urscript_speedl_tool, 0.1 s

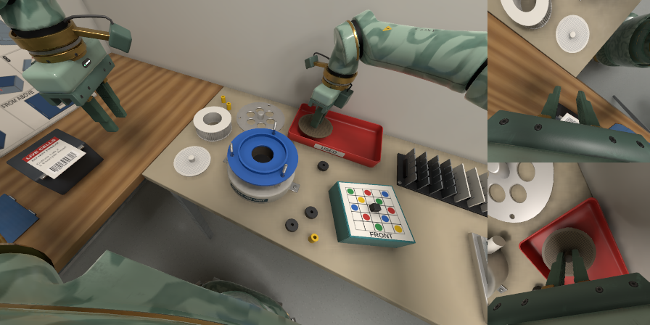R 213 364 393, -1 100 0, 70 1 72, 14. L -254 242 269, 1 100 0, -3 0 -100, 30. Base. Head 17 56. Camera 406, 0 83 56, 100 0 0

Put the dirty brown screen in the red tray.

speedl(in_tool([0.003, -0.003, 0.049, 0.00, 0.00, 0.00]), a=5) # right
rq_move(241) # right
speedl(in_tool([0.000, 0.000, 0.000, 0.00, 0.00, 0.00]), a=5) # left
rq_move(185) # left
set_base([0.000, 0.000, 0.00])
set_head([0.00, 0.00])
